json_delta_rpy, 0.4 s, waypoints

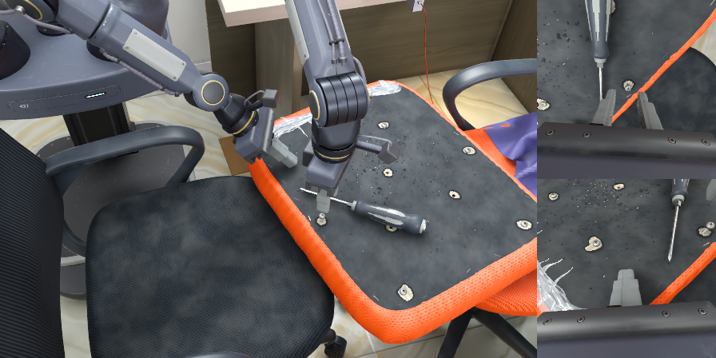R 389 410 655, 25 64 -73, 93 -36 0, 0. L 536 436 709, 0 0 -100, 78 -63 0, 30. Camera 1095 192 1470, -63 16 -76, 24 97 0

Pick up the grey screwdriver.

{"right": {"position": {"x": 0.6, "y": -0.3, "z": -2.2}, "rotation": {"roll": -0.2, "pitch": 0.1, "yaw": -0.1}}, "left": {"position": {"x": 13.6, "y": 39.9, "z": 14.9}, "rotation": {"roll": 11.1, "pitch": -8.6, "yaw": -0.8}, "grip": 0.46}}
